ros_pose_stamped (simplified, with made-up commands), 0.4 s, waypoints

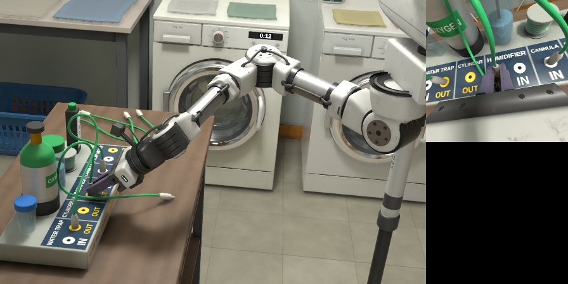R 908 -70 910, 76 -21 -62, -25 -97 2, 14. Base. Camera 894 1297 1735, -17 -87 -46, -99 16 5
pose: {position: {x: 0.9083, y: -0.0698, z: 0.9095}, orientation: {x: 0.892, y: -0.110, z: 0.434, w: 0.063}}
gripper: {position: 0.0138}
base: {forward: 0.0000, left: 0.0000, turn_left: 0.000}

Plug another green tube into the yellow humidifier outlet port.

pose: {position: {x: 0.9079, y: -0.0688, z: 0.9105}, orientation: {x: 0.891, y: -0.108, z: 0.436, w: 0.066}}
gripper: {position: 0.0308}
